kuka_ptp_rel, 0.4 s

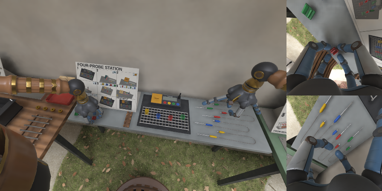R joints 70 86 -98 111 83 -84 43, 611 -408 135, 0 0 -100, 100 -4 0, 16, tips 0 -18 163, 146 0 158, 0 18 163, -146 0 158. L joints 75 95 -122 125 75 -60 -117, 483 410 28, 0 0 -100, 98 19 0, 37, tips 0 29 179, 29 0 179, 0 -28 179, -28 0 179. Torso joints 386. Base. Camera 112 14 766, 63 11 -77, 17 -99 0

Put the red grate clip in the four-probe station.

R: GRIP(15.6)
L: PTP_REL {A1 -0.16, A2 -0.56, A3 -0.45, A4 -0.40, A5 -0.60, A6 0.12, A7 0.09}
L: GRIP(38.0)
